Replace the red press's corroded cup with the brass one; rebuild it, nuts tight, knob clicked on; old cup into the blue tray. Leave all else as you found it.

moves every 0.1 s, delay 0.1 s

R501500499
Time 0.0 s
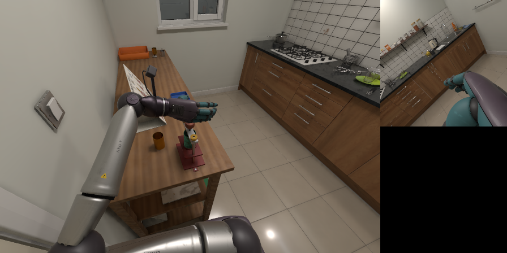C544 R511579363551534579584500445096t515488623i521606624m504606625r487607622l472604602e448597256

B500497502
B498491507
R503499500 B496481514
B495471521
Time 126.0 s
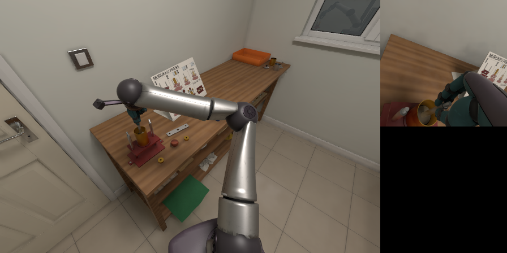C544 R444615371498600502465497594002t515537624i524552625m506555625r490542556l478542551e544582342

R501513499
R501506499
hold
hold
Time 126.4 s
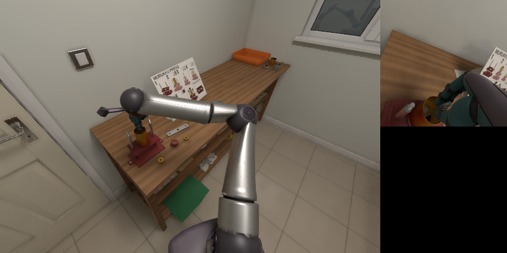C544 R444618371498600502465497594002t515537624i524552625m506555625r490542556l478542551e545583342

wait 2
Rt501508498i499496499m500495498r500501500
R501498499t500503499i500499499m500498499
Rt500499500i500501500m500501500r500499500
R501495499t500497500i500503500m500503500r500499500
R501485499t500495500i500505500m500505500
R502473500501500500500t500483500i501520500m500517500r500499504l500498504
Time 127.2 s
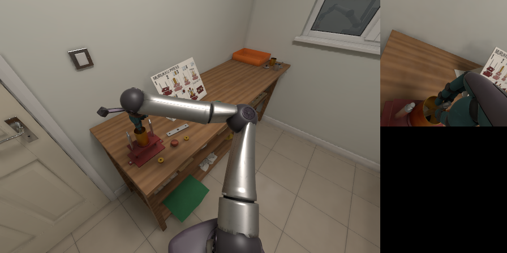C544 R444617371498600502465498594008t514534624i524555626m506558625r490542556l478542551e544582342

R507466504504499502500t500480500i500524499m500520500l500499503e505490494
R514467510508498504500t501486500i499518500r500499507l501498506e517495494
R526482522513496507500i499507500l500500503e536507495
R536499531516495508500r500500504l500500503e551517494
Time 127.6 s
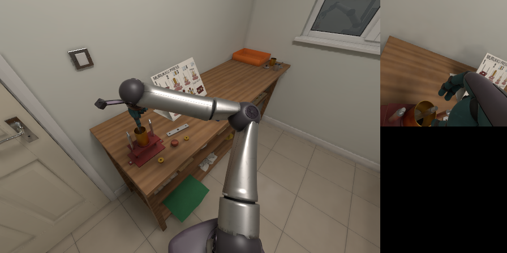C544 R447607375494599510464489592048t515515624i524579625m506578625r491540563l478540556e549580340

R543515538517494508500l500500502e560529494
R545523539516494507500r500500502l501499503e559536493
R543530539511494504500e551538493
R541534538506494501500e542538493
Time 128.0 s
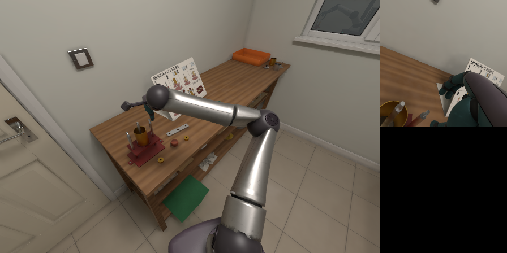C544 R461613389485595527459469586049t515515624i524578626m506578625r491540566l479539559e568591337

R538538538503494499500e534537494
R537541536501494498500e528535494
R534545534498494496500e521533496
R531548532494494494500e512528499
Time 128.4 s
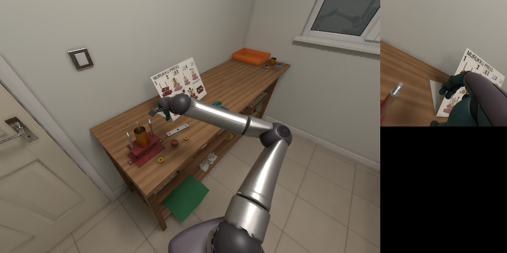C544 R472625400485595528453468582049t515515624i524578626m506578625r491540566l479539560e579603335

R526552528489494492500e502524504
R521552524485494491500e494521508
R514548517484494491500
R508542511485495491500
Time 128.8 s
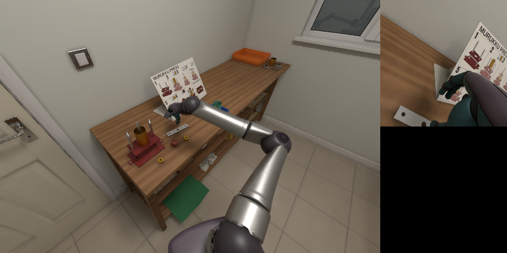C544 R481643410492599514445484582049t515515624i524578626m506578625r491540566l479539560e578610337

R504530506489497493500
R502520502493498495500
R501510500496499498500
R500504499
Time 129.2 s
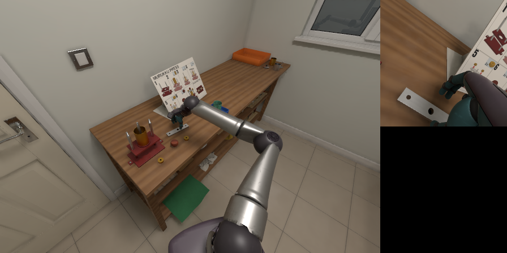C544 R483653411500600501441499581049t515515624i524578626m506578625r491540566l479539560e574612340

hold
hold
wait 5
R499508499e501507500
R499517499501500500500e499511502
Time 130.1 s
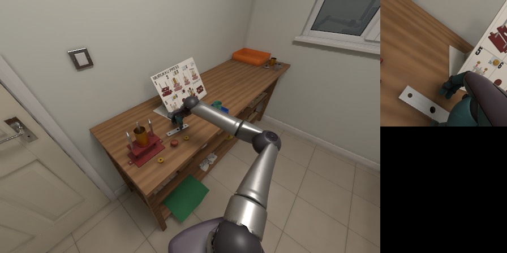C544 R483654411500600500441500580049t515515624i524578626m506578625r491540566l479539560e574612340

R499522498e501514501
R500519498
R501512498
R500506499
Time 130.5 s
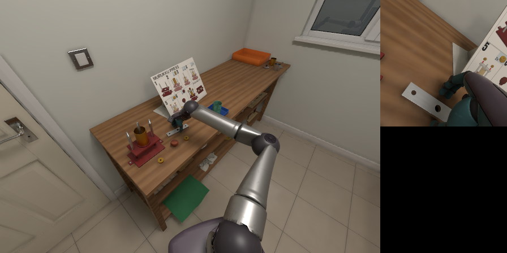C544 R483661411500600500441500581049t515515624i524578626m506578625r491540566l479539560e575617340

hold
hold
Rt500505500i500495500m500495500
hold
